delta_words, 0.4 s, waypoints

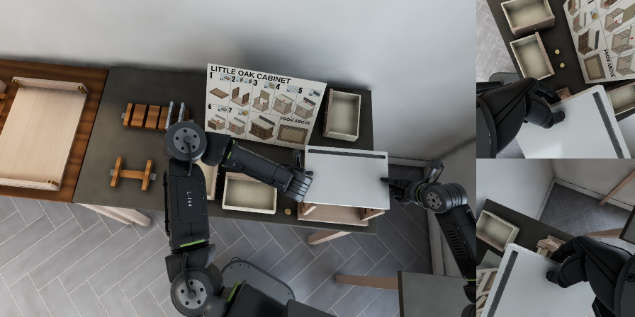R 460 943 262, -70 53 48, 58 81 -6, 15, tips 12 28 104, 20 57 106, 6 54 106, -8 36 47, -18 35 43. L 223 942 283, 76 54 35, 59 -81 -5, 15, tips 13 -30 104, 20 -59 106, 6 -56 106, -9 -36 47, -18 -35 43. Base. Camera 2087, 1 94 33, 100 -1 0

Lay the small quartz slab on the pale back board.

R left 2 up 3 near 1 tipright 1 close 14t499513496i498485496m498485492r500499501l500500500 L left 2 up 2 near 1 tipaway 0 close 15t499488496i498514496m498516491r500500500l501501501 B505489500
